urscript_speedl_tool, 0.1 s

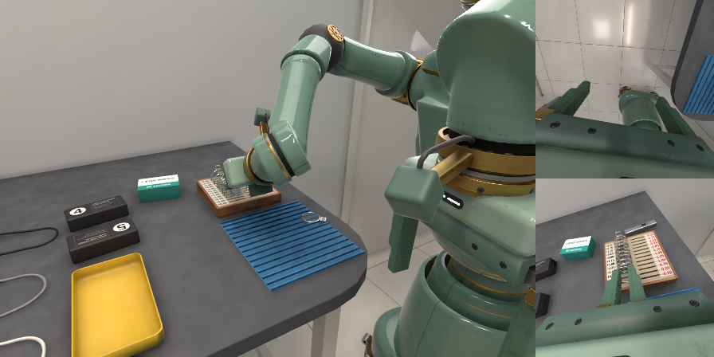R -57 277 599, -37 53 76, 90 0 43, 13. L 157 222 218, 0 100 0, -33 0 94, 110. Camera 358, 0 42 91, 100 1 0

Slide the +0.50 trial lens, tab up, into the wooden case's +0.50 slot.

speedl(in_tool([-0.024, -0.004, 0.044, 0.03, 0.10, -0.04]), a=5) # right
rq_move(231) # right
speedl(in_tool([0.000, 0.000, 0.000, 0.00, 0.00, 0.00]), a=5) # left
rq_move(0) # left
